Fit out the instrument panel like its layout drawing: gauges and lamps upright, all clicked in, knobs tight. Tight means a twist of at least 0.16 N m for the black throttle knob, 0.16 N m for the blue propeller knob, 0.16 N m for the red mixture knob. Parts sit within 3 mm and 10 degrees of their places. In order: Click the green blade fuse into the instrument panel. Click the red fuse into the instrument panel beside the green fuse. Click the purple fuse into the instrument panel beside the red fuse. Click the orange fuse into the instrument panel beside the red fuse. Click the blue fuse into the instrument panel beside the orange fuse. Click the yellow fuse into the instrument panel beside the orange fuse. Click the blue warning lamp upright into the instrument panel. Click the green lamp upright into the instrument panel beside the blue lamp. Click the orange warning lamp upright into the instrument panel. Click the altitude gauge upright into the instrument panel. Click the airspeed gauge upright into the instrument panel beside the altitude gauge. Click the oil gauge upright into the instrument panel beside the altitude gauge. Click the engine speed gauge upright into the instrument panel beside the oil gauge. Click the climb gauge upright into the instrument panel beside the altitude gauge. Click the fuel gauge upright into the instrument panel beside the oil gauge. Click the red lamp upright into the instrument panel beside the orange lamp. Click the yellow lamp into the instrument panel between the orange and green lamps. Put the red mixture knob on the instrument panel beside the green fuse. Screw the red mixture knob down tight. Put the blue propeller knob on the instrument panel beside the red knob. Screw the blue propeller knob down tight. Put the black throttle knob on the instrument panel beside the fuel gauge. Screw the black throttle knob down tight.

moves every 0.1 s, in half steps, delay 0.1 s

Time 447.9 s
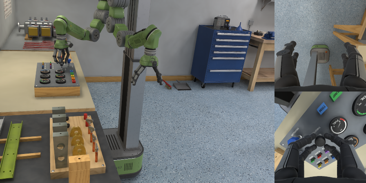C522 R387632688500600500457500410020t518482647i518518646m482518647r482482647e426595749 L525621589500600500404500474126t518574647i518426647m482426647r482574647e491579655

R504456505t500492500i500508500m500508500r500492500
R506442509t500487500i500513500m500513500r500487500
R511440518t500484500i500517500m500517500r500484500
R516448526t500488500r500487500
R514462525
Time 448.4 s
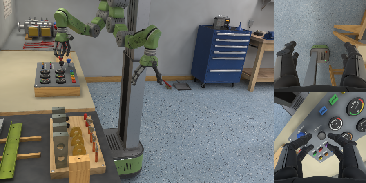C522 R389618691500600500458499409055t518464647i518535647m482535647r482465647e428583752 L525621589500600500404500474126t518574647i518426647m482426647r482574647e491579655

R512478521
hold
R502498504
hold
hold
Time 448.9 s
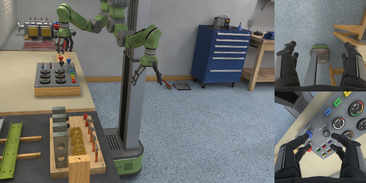C522 R391615694500600500458500409060t518462647i518538646m482538647r482462647e429581754 L525621589500600500404500474126t518574647i518426647m482426647r482574647e491579655

hold
hold
hold
hold
hold
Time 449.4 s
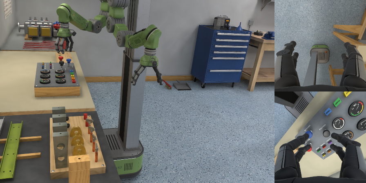C522 R391615694500600500458500409060t518462647i518538646m482538647r482462647e429580754 L525621589500600500404500474126t518574647i518426647m482426647r482574647e491579655

hold
hold
hold
hold
hold
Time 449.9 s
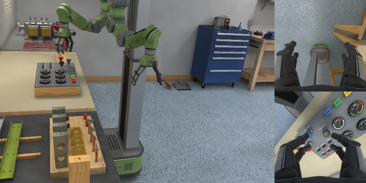C522 R391615693500600500458500409060t518462647i518538646m482538647r482462647e429580754 L525621589500600500404500474126t518574647i518426647m482426647r482574647e491579655

done
